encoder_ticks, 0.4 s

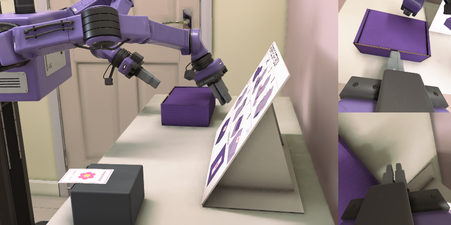R joints 104 12 66 71 -79 -74 19, 674 -46 848, 51 -6 -86, 79 -38 49, 9. L joints 125 19 58 135 -109 -87 147, 450 19 888, 81 -11 -57, -13 -99 0, 0. Torso joints 630. Base. Camera 591 -1302 1198, -7 95 -30, 100 7 -3
3227,2183,2803,2855,1145,1204,2260,9,3473,2268,2707,3583,807,1053,3725,0,630,0,0,2048

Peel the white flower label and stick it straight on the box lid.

3326,2424,2760,3150,1041,1214,2298,9,3473,2267,2707,3582,808,1053,3726,0,630,0,0,2048
